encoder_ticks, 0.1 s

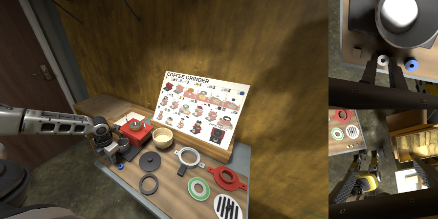R joints 169 48 -126 94 -40 115 -139, 301 -278 542, 0 0 -100, 0 -100 0, 110. L joints 58 89 -91 109 78 -59 21, 300 443 33, 0 0 -100, -3 -100 0, 22. Torso joints 476. Base. Camera 117 45 549, 72 43 -54, 51 -86 0
3975,2599,609,3123,1588,3362,464,110,2703,3066,1010,3287,2931,1382,2288,22,476,0,0,2048

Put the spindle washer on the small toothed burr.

3975,2599,609,3123,1588,3362,464,110,2725,3088,1041,3311,2953,1332,2279,0,476,0,0,2048
